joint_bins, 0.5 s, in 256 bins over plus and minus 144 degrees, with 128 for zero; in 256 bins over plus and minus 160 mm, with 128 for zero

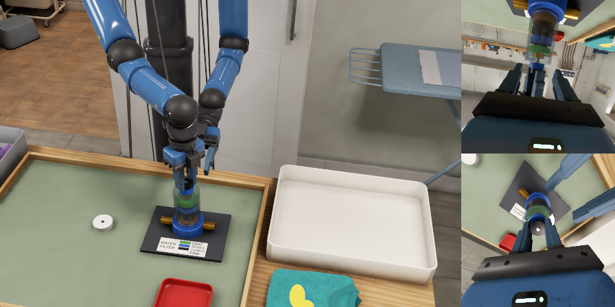R joints -32 45 54 0 -99 -10, 588 105 196, 0 0 -100, -67 74 0, 29. L joints -12 -18 112 2 -24 -2, 520 121 186, 92 -20 -34, 22 98 0, 62. Torso joints 832. Base. Camera 1611 208 1134, -77 1 -64, 0 100 1

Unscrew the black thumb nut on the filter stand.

128 128 128 128 128 74 0 128 128 128 128 128 128 168 128 128 128 128
